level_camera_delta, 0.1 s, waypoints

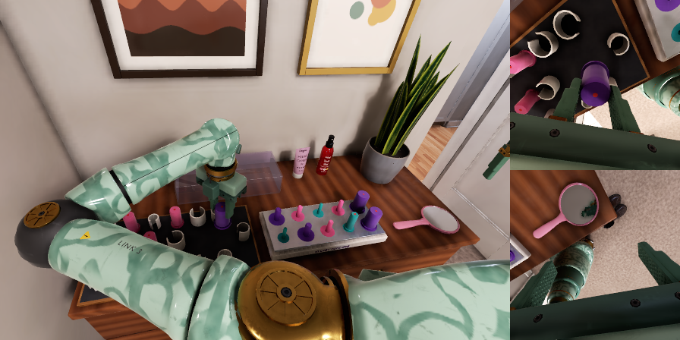R 684 388 483, 0 100 0, 99 0 -10, 110. L -54 485 422, -1 100 0, 83 0 -55, 37. Base. Camera 638, 4 64 77, 100 -6 0

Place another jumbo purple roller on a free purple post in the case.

R500500500 L553496503501500500490 B500500500
